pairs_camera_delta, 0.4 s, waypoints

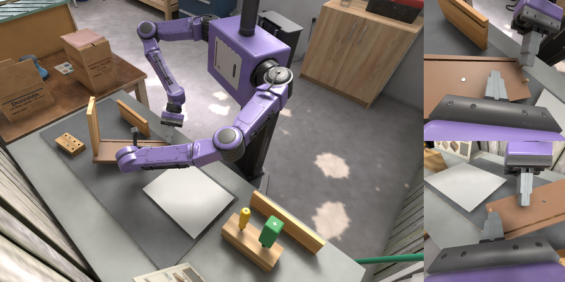R -185 -1 1075, -12 97 -23, -97 -16 -16, 0. L -263 34 1042, 5 -13 99, 99 12 -4, 0. Base. Camera 1624, 4 -67 -74

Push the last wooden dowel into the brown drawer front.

R: position x=+1 y=-16 z=-10 rotation rx=+3.5 ry=+0.6 rz=+0.0 | L: position x=-1 y=+6 z=+5 rotation rx=-0.4 ry=+0.8 rz=-0.5 | base forward=+0 left=+0 turn_left=+0.0
